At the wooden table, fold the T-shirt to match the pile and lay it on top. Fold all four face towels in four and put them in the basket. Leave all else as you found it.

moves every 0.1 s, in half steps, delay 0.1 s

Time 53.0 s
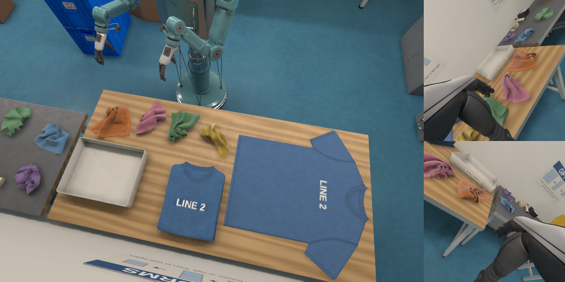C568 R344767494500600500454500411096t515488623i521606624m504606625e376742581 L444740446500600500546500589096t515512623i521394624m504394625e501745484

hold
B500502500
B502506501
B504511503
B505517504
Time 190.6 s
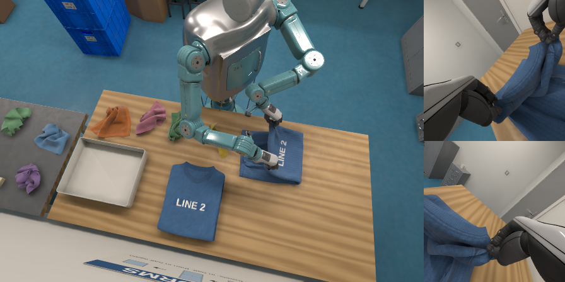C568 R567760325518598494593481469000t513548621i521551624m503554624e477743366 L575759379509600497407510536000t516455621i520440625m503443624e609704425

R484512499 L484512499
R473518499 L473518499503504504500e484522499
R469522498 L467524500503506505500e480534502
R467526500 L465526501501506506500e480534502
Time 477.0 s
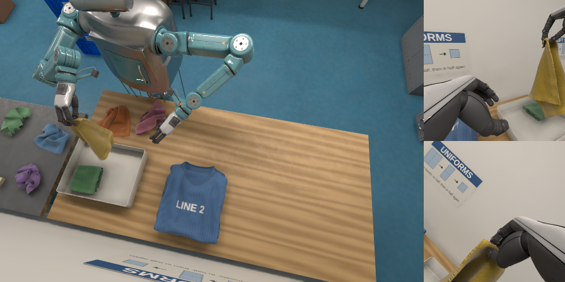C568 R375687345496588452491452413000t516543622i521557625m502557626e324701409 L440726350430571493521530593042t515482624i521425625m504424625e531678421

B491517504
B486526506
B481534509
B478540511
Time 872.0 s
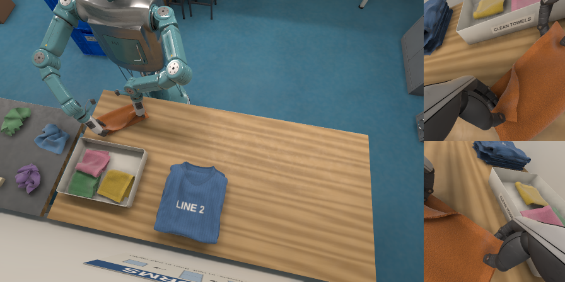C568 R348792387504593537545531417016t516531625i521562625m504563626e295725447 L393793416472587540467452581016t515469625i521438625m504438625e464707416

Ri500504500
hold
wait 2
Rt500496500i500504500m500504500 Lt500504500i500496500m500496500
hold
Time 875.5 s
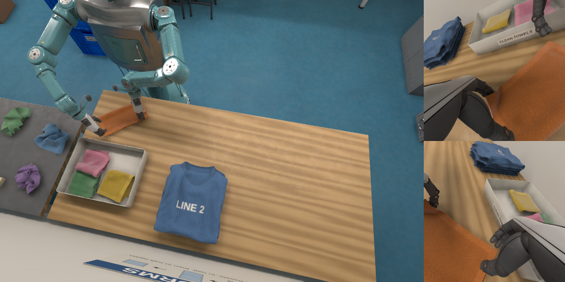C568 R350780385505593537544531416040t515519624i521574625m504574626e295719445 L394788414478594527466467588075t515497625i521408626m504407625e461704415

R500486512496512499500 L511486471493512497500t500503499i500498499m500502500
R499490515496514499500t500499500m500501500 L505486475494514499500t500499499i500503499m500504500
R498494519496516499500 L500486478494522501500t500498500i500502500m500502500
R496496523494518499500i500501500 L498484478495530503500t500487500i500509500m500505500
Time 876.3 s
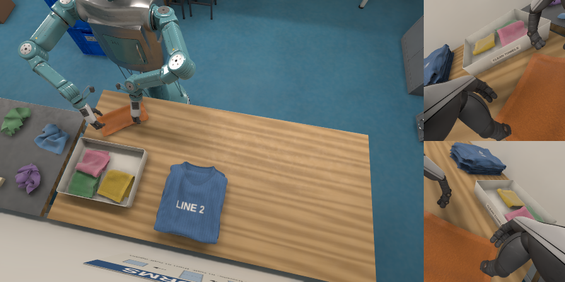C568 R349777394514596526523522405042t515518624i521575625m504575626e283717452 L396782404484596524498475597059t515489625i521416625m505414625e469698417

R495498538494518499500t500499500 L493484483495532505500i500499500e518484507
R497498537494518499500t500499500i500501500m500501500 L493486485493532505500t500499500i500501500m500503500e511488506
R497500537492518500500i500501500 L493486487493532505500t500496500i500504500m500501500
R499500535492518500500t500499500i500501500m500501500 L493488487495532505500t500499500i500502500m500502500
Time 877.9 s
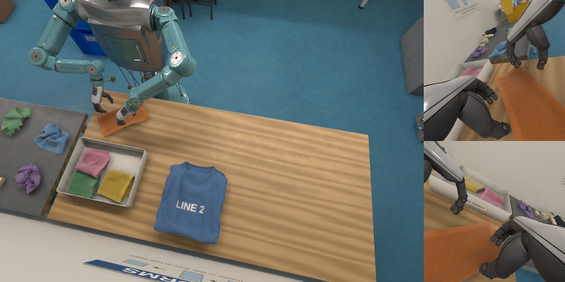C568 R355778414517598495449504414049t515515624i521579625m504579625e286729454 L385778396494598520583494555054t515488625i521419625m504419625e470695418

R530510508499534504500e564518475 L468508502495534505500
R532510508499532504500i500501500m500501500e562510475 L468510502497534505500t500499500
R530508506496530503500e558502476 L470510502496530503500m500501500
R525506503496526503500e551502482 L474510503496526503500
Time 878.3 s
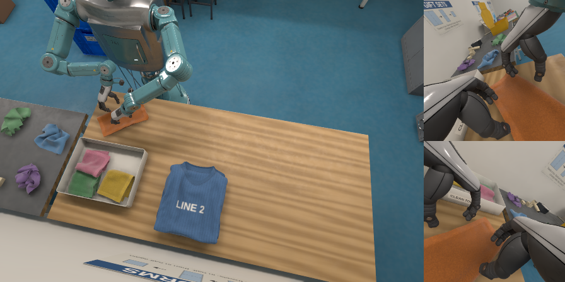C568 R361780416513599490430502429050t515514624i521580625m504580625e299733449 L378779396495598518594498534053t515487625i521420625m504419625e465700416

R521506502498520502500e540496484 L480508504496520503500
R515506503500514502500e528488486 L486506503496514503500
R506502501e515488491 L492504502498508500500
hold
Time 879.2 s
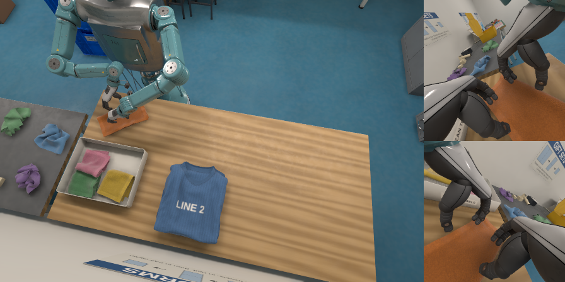C568 R365781416510599487421500439051t515514624i521580625m504580625e308731445 L374782396497599517598500521052t515487625i521419625m504419625e461706415

R497534496t500498500 L494534501500498500500t500503500i500497500m500498500
R498534498500502500500t500498500i500502500m500502500 L494534501i500498500
R498530498t500498500i500502500m500502500 L496528499i500498500m500498500
R500522498t500498500 L498522498500498500500
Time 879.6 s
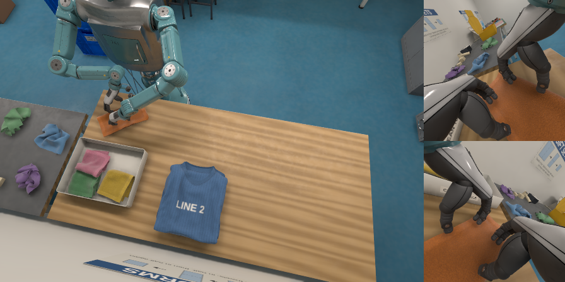C568 R364788416510599487420500440056t515511624i521583625m504583625e308735446 L373788396496599517598500522058t515490625i521417625m504417625e459710415

R500514498 L498516500
R500508498
L500502500
hold
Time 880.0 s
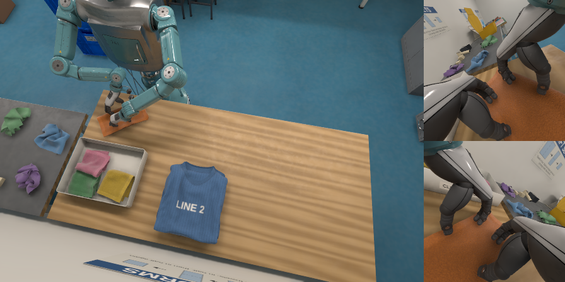C568 R364792415510599487420500441059t515510624i521584625m504584625e309736447 L373792396496599517597500523059t515490625i521416625m504416625e458713415

hold
R500500500500502500500
hold
R500502502 L500502500
R500504500 L500506500
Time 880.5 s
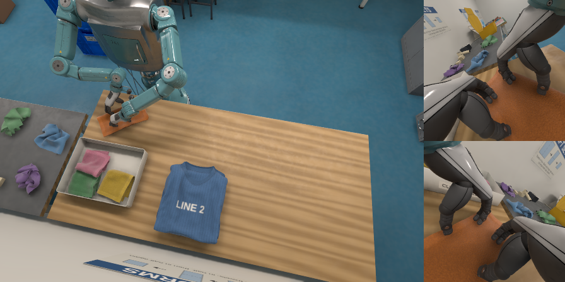C568 R364792415510599487419500441059t515510624i521584625m504584625e309736447 L373792396496599517597500523059t515490625i521416625m504416625e458713415

R500508500 L498510500
R500510500e500498498 L498510500
R500512500 L500512500e496502499
R500510500 L502512500
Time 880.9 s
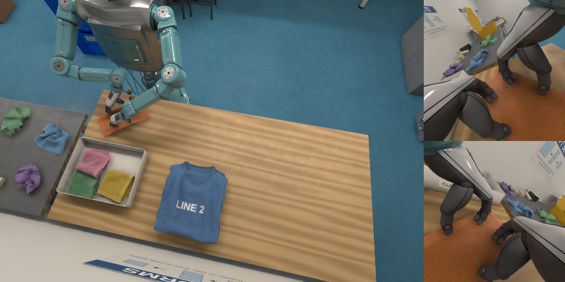C568 R364793415510599487419500441059t515510624i521584625m504584625e309737447 L372793396496599517597500523059t515490625i521416625m504416625e458714415

R500512500 L500512500
R500512500 L500512500500500502500
R500512500 L500512500m501500500
R500500500 L500500500
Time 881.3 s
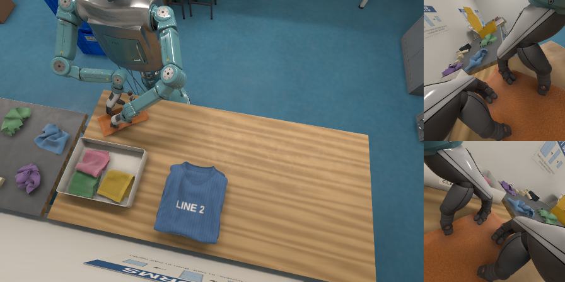C568 R364795415510599486419500441060t515509624i521584625m504584625e309737447 L372795396496599516597500523060t515491625i521416625m504416625e457715415

Rm500501501 L500498500500500498500
hold
Rm500501501
Lt500500499
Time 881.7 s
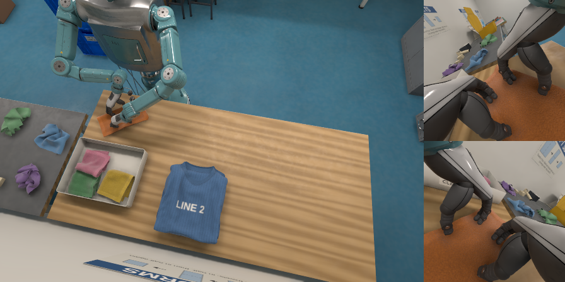C568 R364795415510599486419500441060t515509624i521584625m504584625e309737447 L372795396496599516597500523060t515491625i521416625m505416625e457715415

Lm500499500
Rm500501501
L500504500m499499501
R500504500
L500504502
R500506500 L500506502t500500501
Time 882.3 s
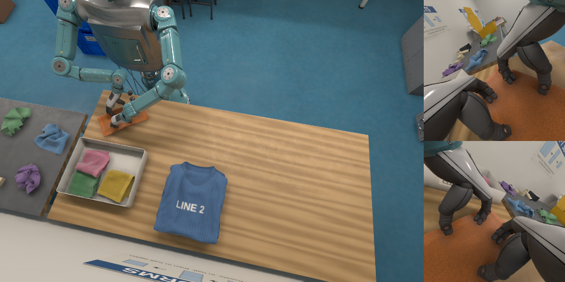C568 R364795415510599486419500441060t515509624i521584625m504584626e309737447 L372795396496599516597500523060t515491624i521416625m504416625e457715415

R500506498500500498500
Rt500502500i500497500m500498500 Lt500497501i500503500m500502500
Rt500507500i500495500 L502506500t500492500i500504500
Rt501515499i500491500m500495500 Lt501484498i500509499m500505499
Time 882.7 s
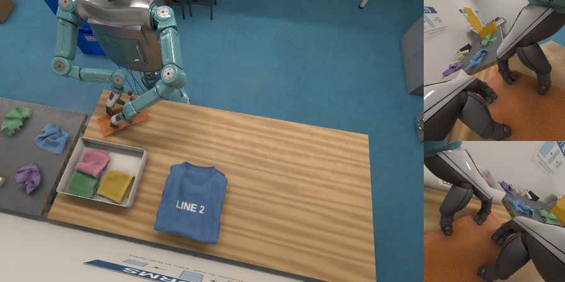C568 R364795415510598486419500441058t515510624i521583625m504583625e309738448 L372795396495599516597501523058t515490625i521417625m504417625e457715415

Rt501521497i500487499m500492499 Lt501478497i500512499m500507499
Rt501519497i500488499m500491499 Lt501481497i500512499m500509499
Rt500511498i500491499m500491499 L502506500t500489498i500509499m500508499
Rt500503500m500493500 Lt500497500m500507500
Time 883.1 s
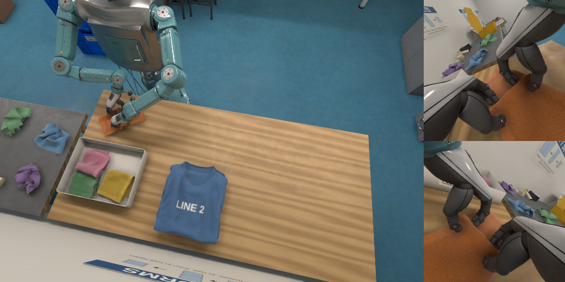C568 R364795415510598486419500441028t516530622i521570625m504576624e309738448 L372796396495599516597501523028t516470622i521429625m504423624e457715415

R500506502t499498501i500498500 L502506500t499502501i500501500
Rt499497501 L502506500t499504502m500504501
Rt499496501 Li500499501
R500506502i500501500m500497501 L504508499t500504501
Rt500496501m500498501
R502508502i500502501 Lm500503500
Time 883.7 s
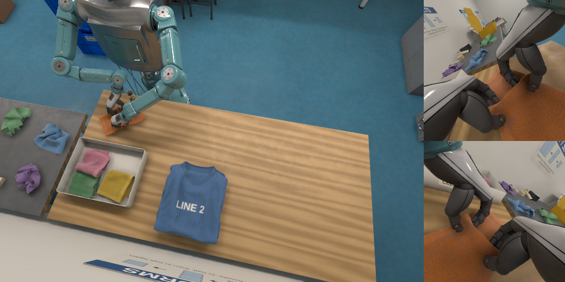C568 R364795415510598485419500441027t515528623i521568624m505571625e309738448 L372796396495599516597501523027t516472623i521431625m504428625e457715415

R502508502t500497501
Lt500502500
Rt500496500i500502500m499500500 Lt499504501i500498501m500500501
R500506502t500494501i500505500m499503501 L504506501t499508501i500495501m500497501
Rt500492501i500507500m499505501 Lt499510501i500493500m500495501
R500506502t500493501i500507501m500505501 Lt500509501
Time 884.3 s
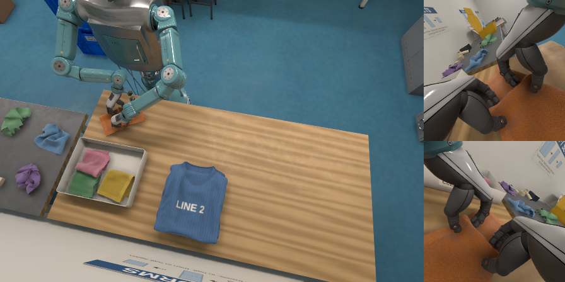C568 R364795415510598485419500441033t516523624i521571625m504572625e309738448 L372795396495599516597501523032t515476624i521429626m504428625e457715415

Rt499494500i500505500m500505501 L502508500t500508501i500494500m499495501
Rt499495500i500504500m500505501 Lt500506500i500496500
Rt499496500 Lt500505500m499495501
Rt500501500i500499500m499501501 L502506500t499500500i500502500m500500501
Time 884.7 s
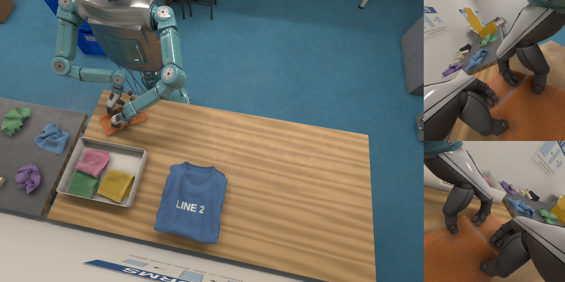C568 R364795415510598486419500441043t515517624i521576625m505575624e309738448 L372795396495599516597501523043t515482624i521423625m504426625e457715415

Rt500509499i500496500m500499501 Lt500492499i500503500m500501500
Rt501516498i500491499m500496500 Lt501485498i500508499m500504499
Rt501522495i499488498m500495499 Lt501478496i500512498m500506499
R500508500t501518496i499488498m500494499 Lt501482496i499511498m500506499
Rt501512497i500491498m500494499 L502506500t501487496i499509498m500507499
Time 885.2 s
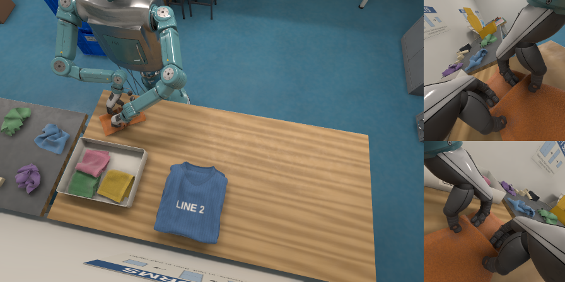C568 R364795415510598486419500441026t516530623i521569625m505572624e309738448 L372796396496599516597501523027t516471623i521430624m504428624e457715415

Ri500493499m500494500 Lt501492498i500507499m500507499
Rt500506499i500494499m499494500 Li500506499
Rt500504499 L504506497m500505500
Rt500501501i500498500m499497501 L504508497t500499501i500502500
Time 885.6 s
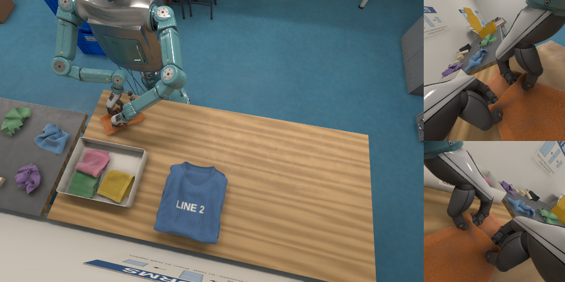C568 R364796415510598485419500441010t516539621i521562624m505566623e309738448 L372796397495599516597501523009t517460621i521438623m505434623e457716415

Rt499499501i500499500 Lt499502501i500501500m500502500
Rt499497501i500500501 L504508499t499503502i500499501m500502501
Rt499497501 Lt499503502
Rt499496501m500499500
Rt499495502m500502501 Lt500499500i500502500m499503500
Rt500501500i500497499m500499500 L506508499t500492497i500507498m499505499
Rt501509498i500493498m500497500 Lt501489496i500509498m500507499
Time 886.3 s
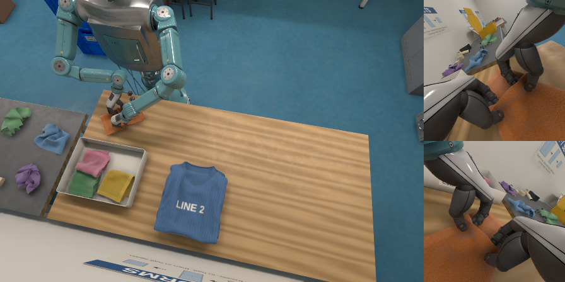C568 R364796415510598485419500441015t515534623i521563625m504566624e309738448 L372796397495599516597501523011t516463623i521438624m504435624e457716415

Rt501516494i500489496m500494498 Li500507498
Rt501515495m500495499 Lt500490496i500507498
Ri499490497m500495499 Lt500488496i499508498m500506499
Li499508497
hold
Rt501513495 Lt501487495i500509497m500507498
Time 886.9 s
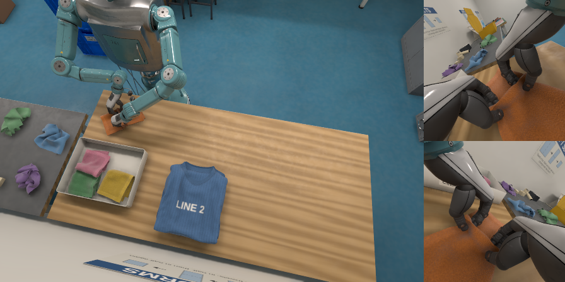C568 R364796415510598485419500441008t516538623i521560624m505563624e309738448 L372795397495599516597501523006t517461622i521441624m505438625e457716415

R501508504i500490497m500495499 L506506499
hold
L504508497
Rt501514495 L504508497
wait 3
R501498504m499495499 L505496497
R501484504 L505484497
R501466504502500502500t501514495i499489497m500495499 L505468497
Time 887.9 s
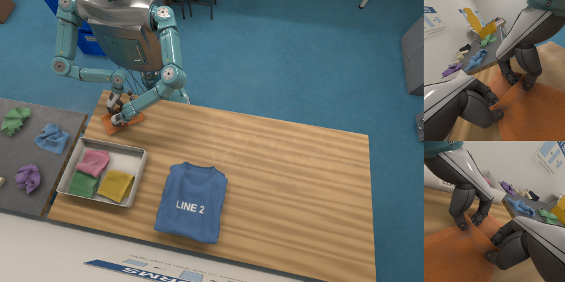C568 R364795415510598486419500441008t516538623i521560625m504562624e309738448 L372795397496599516597500523005t517461623i521441624m505440625e457715415

R499454504502500502500i499489496 L505454495t500486495i499509497
R498448502t501515494m500495498 L503446495500500498500
R496448501502498500500i499489496e494472489 L503444495m500505498
R498446500e495460483 L503444495500498500500i499510497m500506498
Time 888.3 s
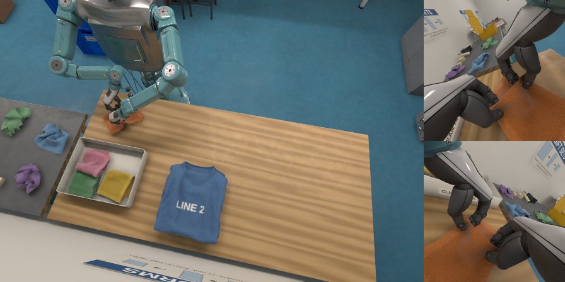C568 R364785415510599487419500441007t516538623i521559625m504562624e309735446 L373785397497599517597500523005t517460623i521440625m505440625e460710415

R498448502e496450480 L503444495500496500500
R498448502500498502500e498446480 L501444496i499511496
R498446502500496502500e497444482 L501444496500496500500t500485494e509460502
R498446500502494500500e493440485 L503444495500494500500e509458502
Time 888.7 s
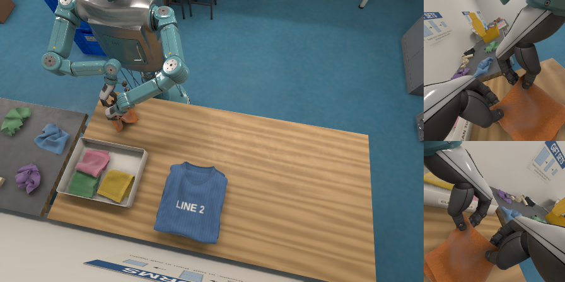C568 R364774415510599487420500440007t516538623i521559625m504562624e308725442 L373774397496598517597500524005t517461623i521441625m505441625e462703415

R498444498502490500500e487434488 L503442493498490500500
R493442495502484500500e480422492 L503440493498484500500
R488440492502480500500e471412498 L503438493500480500500
R486444489500480500500e468414504 L504442491500478500500
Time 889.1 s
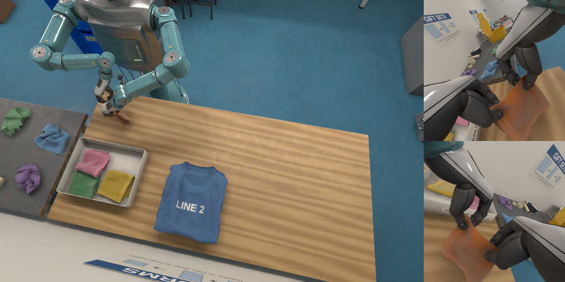C568 R363762414512599488426501433007t516538623i521559625m504561624e305711440 L373762396494599516594500533005t516461623i521441625m505441625e464693416

R485452487500478502500e469426510 L504450491500478498500
R485468487502476502500e466452515 L505466493500476498500
R483482487502474500500e463474518 L503480495500474500500
R483490485500474500500 L503488495498472500500
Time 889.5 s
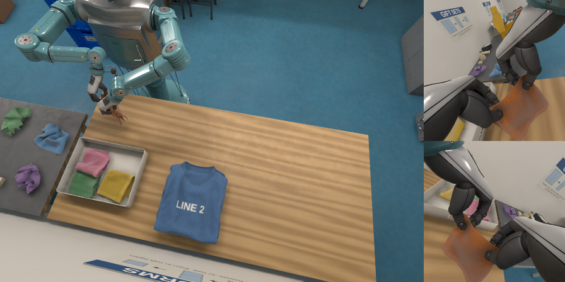C568 R360753411513599490438501422007t517538623i521559625m504561624e299696441 L374753396492599515588499548005t515460623i521441625m505440625e465684418

R485492485500472500500 L505492495498472500500
R487494484500472500500 L503490495500472500500
R487492484500472500500 L504490497500472500500
R485488485500472500500 L504486497500470498500
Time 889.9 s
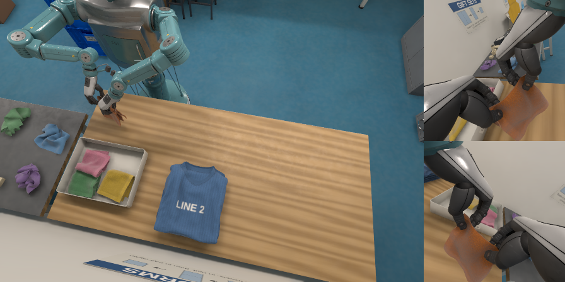C568 R358752408515599493455500411007t518538623i521559625m504561624e291695445 L374752395489598514577500564005t515460623i521441625m505440625e464678420

R486482482500470500500 L504482497500470498500
R486478482500470500500 L502478498498470498500
R486478482500472498500 L502478498498472500500
R488482482500472498500 L502480500500472500500m500507497
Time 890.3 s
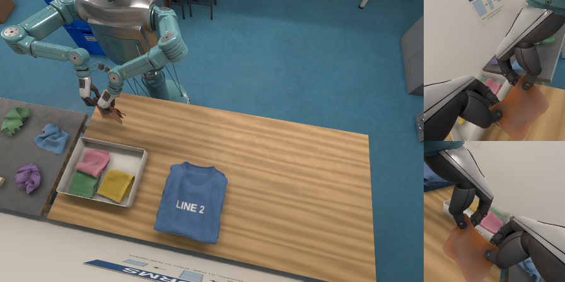C568 R356748404516599496474501403007t518538623i521559625m504561624e284693449 L374748395487599511561500579005t514460623i521441625m505440625e463674420

R488486482500472500500e477492519 L502484500500472500500
R491490485500474500500e483492516 L502488502500474498500
R491492487500478500500 L501492504498476498500
R494494489500484500500 L501494504498482500500
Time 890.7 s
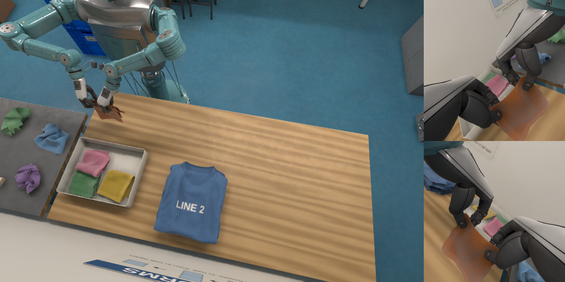C568 R354745401517599500493501400006t519538623i521559625m504561624e280692453 L374745395485599508546499589005t513460623i521441625m505440625e461672421

R495496493500488500500 L502496502500488500500
hold
L502498498500496498500
hold
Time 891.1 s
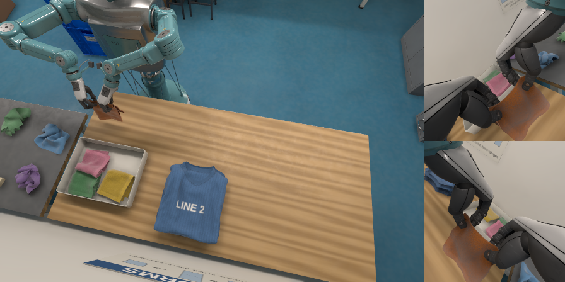C568 R354745400517599501500501400006t519539623i521559625m504561624e278692454 L374745396485599507539500592005t513460623i521441625m505440625e460671421

hold
R498500498
hold
hold
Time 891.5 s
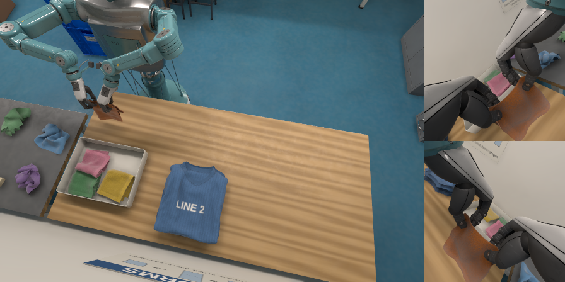C568 R354745400517599501500501400006t519539623i521559625m504561624e278692454 L374745396485599507538500592004t513460623i521441625m505440625e459671421

hold
hold
hold
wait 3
B505504500
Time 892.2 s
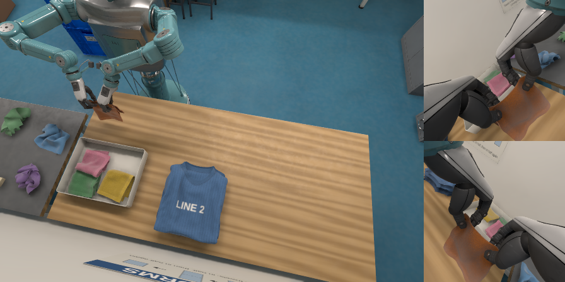C568 R354745400517599501500501400006t519539623i521559625m504561624e278692454 L374745396485599507538500592004t513460623i521441625m505440625e459671421

B514512500
B525522500
B534530500
B540536501
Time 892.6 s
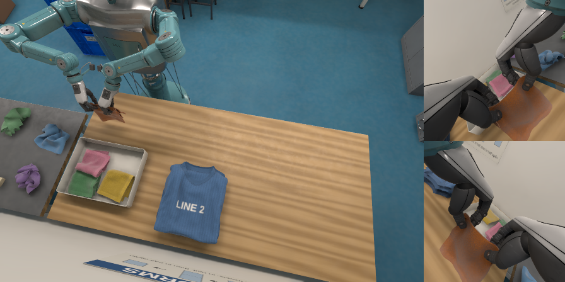C568 R357744394517599501500501400006t519539623i521559625m504561624e282692448 L377744390485599506538500592004t513460623i521441625m505440625e463671415

L504500497 B544539501
R498500498 B545539500
B542537500
B537533500
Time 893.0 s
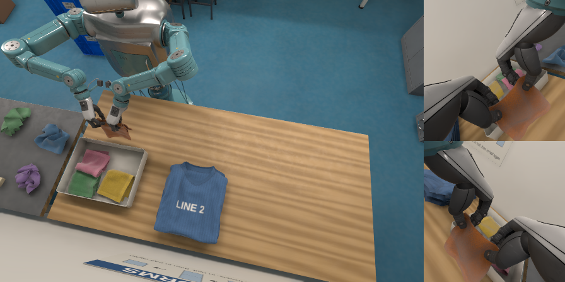C568 R370745372517599501501501400006t519539623i521559625m504561624e294692426 L390745368485599507538500592004t513460623i521441625m505440625e475671393

B529526501
B520518500
B510508500
hold
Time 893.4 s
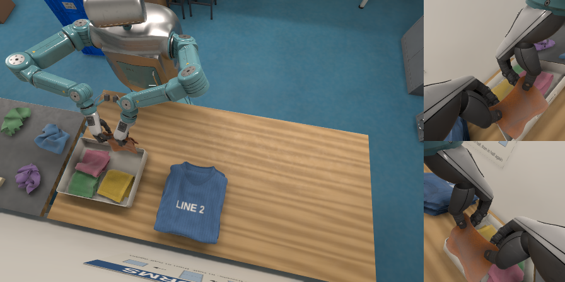C568 R380745356517599501501501400006t519539623i521559625m504561624e304692410 L400745352485599507538499592005t513460623i521441625m505440625e485671378

hold
hold
hold
hold
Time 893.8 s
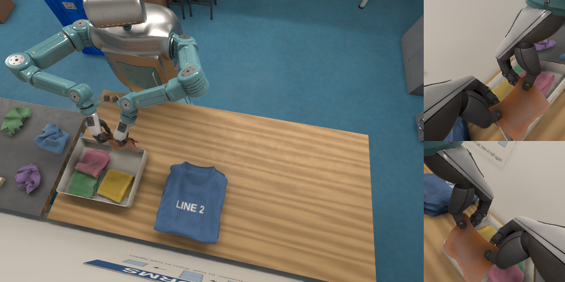C568 R379745356517599501501501400006t519539623i521559625m504561624e304692410 L399744352485599507538500592004t513460623i521441625m505440625e485671377

hold
R500500500 L500500500500500500500
R500500500 L500500500
hold
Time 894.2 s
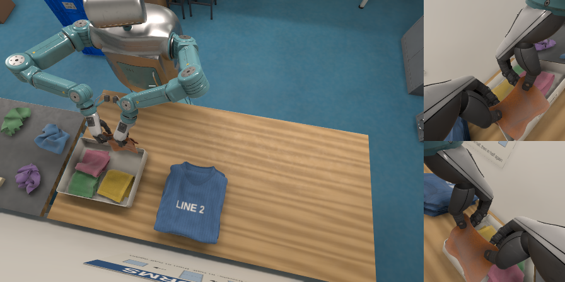C568 R380745356517599501501501400006t519539623i521559625m504561624e304692410 L399745352485599507538499592004t513460623i521441625m505440625e485671377

hold
hold
hold
hold
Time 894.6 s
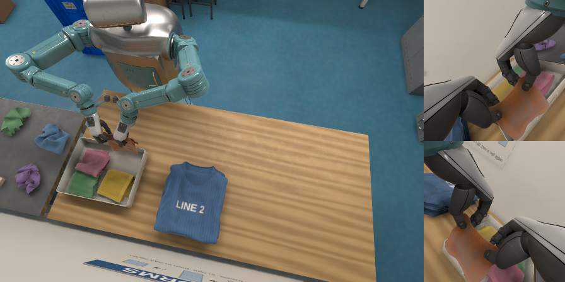C568 R380745356517599501501501400006t519539623i521559625m504561624e304692410 L399745352485599507538499592004t513460623i521441624m505440625e485671377

hold
hold
hold
hold
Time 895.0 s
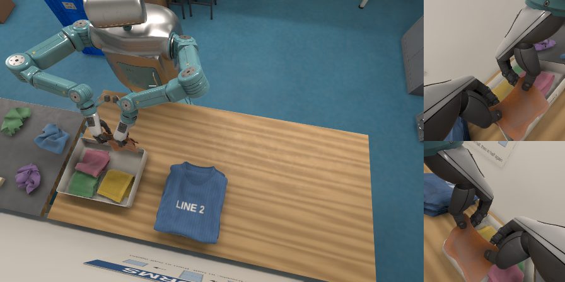C568 R380745356517599501501501400006t519539623i521559625m504561624e304692410 L399745352485599507538500592004t513460623i521441624m505440625e485671377

hold
hold
hold
hold
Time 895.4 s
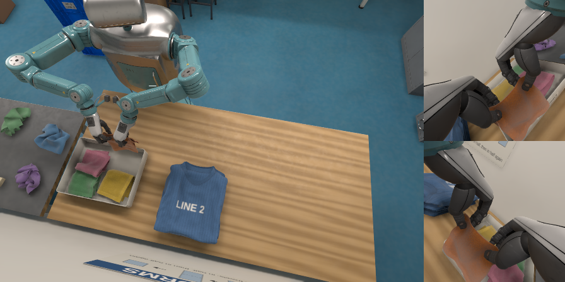C568 R380745356517599501501501400006t519539623i521559625m504561624e304692410 L399745352485599507538500592004t513460623i521441624m505440625e485671377

hold
hold
hold
hold
